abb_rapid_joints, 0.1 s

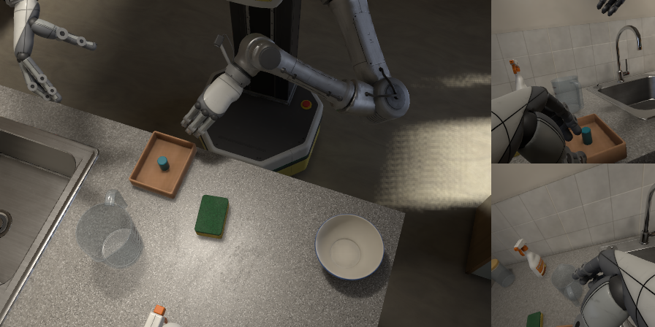R joints 75 55 -25 90 -98 84 -99, 655 -116 363, 1 76 -65, 94 -22 -24, 104, tips 9 -10 133, 25 112 135, 7 113 135, -11 113 131. L joints 42 46 -30 135 -150 76 -105, 546 47 96, 31 -49 -81, -93 1 -36, 23, tips 15 -31 134, 25 -70 135, 6 -71 135, -11 -71 131. Torso joints 687. Camera 1063 433 1092, -40 -20 -89, -35 93 -5
T_ROB_R: MoveAbsJ [74.9,55.1,-24.9,89.6,-98.1,84.1,-98.9], vmax, fine, tool0;
T_ROB_R: g_MoveTo 103.7;
T_ROB_R: Set_thumb [8.8,-9.9,133.1];
T_ROB_R: Set_index [24.9,112.2,134.9];
T_ROB_R: Set_middle [6.5,112.7,135.4];
T_ROB_R: Set_ring [-11.4,113.1,131.4];
T_ROB_L: MoveAbsJ [41.5,45.5,-29.7,134.9,-149.5,76.3,-105.4], vmax, fine, tool0;
T_ROB_L: g_MoveTo 23.1;
T_ROB_L: Set_thumb [15.4,-31.3,133.7];
T_ROB_L: Set_index [24.7,-70.2,135.0];
T_ROB_L: Set_middle [6.3,-70.9,135.2];
T_ROB_L: Set_ring [-11.2,-71.4,131.4];
Set_torso [687.1];

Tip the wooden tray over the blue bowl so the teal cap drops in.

T_ROB_R: MoveAbsJ [74.8,55.2,-24.9,89.6,-98.1,84.1,-98.9], vmax, fine, tool0;
T_ROB_L: MoveAbsJ [41.7,44.9,-30.7,134.3,-150.2,75.0,-106.1], vmax, fine, tool0;
T_ROB_L: g_MoveTo 23.3;
T_ROB_L: Set_thumb [15.5,-31.0,133.8];
T_ROB_L: Set_index [24.8,-70.4,135.1];
T_ROB_L: Set_middle [6.3,-71.1,135.2];
T_ROB_L: Set_ring [-11.2,-70.8,131.4];
